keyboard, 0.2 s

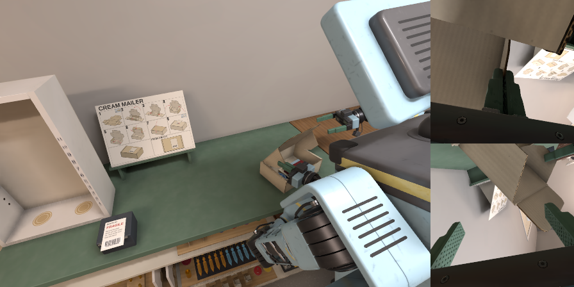R 467 533 838, -97 23 -2, 0 -6 -100, 108. L 237 617 686, -60 4 80, -80 5 -60, 2. Base. Camera 753, -5 58 81, 100 8 0

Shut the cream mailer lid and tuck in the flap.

R> a18 r13 w10 k1 q8 l1 L> x2
